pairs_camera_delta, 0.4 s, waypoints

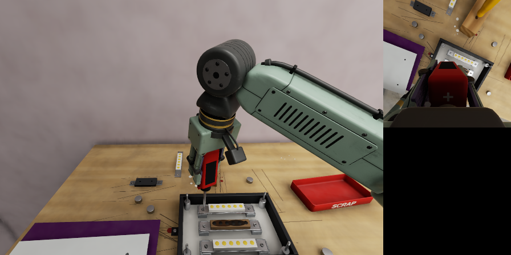R 32 99 416, -8 76 64, 91 -22 36, 41. Base. Camera 513, 0 -88 -48

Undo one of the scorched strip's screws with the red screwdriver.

position x=+4 y=+35 z=+6 rotation rx=-0.4 ry=-0.9 rz=-0.4 grip=-12 | base forward=+0 left=+0 turn_left=+0.0
